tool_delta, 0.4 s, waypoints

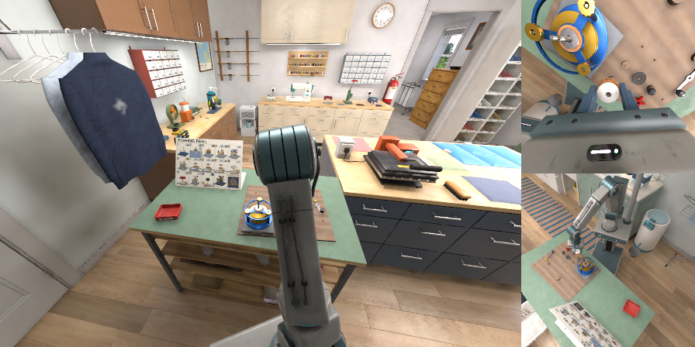R 95 564 547, -1 100 -1, 76 1 65, 41. Base. Camera 1540, 0 57 82, 100 0 0

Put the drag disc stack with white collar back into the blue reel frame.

R580446455500500500494 B500500500
